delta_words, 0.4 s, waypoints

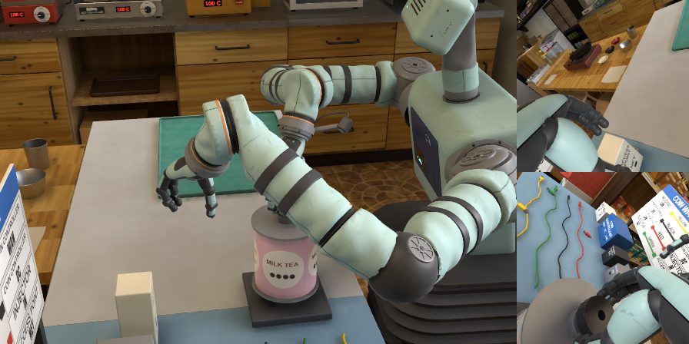R 46 554 950, 0 100 1, -49 1 -87, 47, tips 14 10 105, 19 70 105, 3 69 105. L -109 496 836, 8 99 15, 89 0 -46, 50, tips 13 -8 105, 18 -71 106, 4 -70 106. Base. Camera 776, -1 46 89, 100 1 0

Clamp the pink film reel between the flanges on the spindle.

R left 1 away 1 ccw 48 close 1t499499500i499499500m500500500 L right 0 tipaway 0 open 1t500500500i500500500m500500500 B500500500
